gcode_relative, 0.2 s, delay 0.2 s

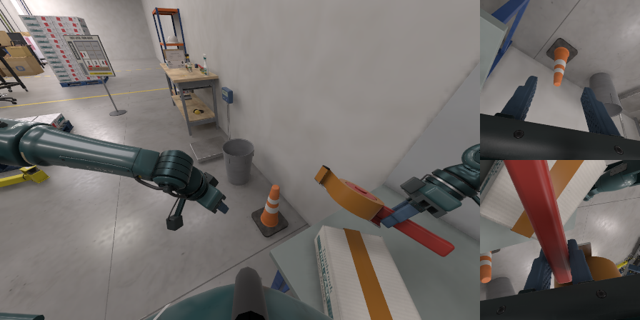R 356 -359 239, -11 53 -84, -66 60 46, 22. L 405 87 217, 33 -24 -91, 57 82 -1, 60. Base. Camera 116 3 607, 79 3 -62, 4 -100 0

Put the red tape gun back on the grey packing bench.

T1 G91 G1 X0.0 Y0.0 Z0.0 A0.0 B0.0 C0.0 S0.0
M100 (base) -0.3 -0.9 0.2
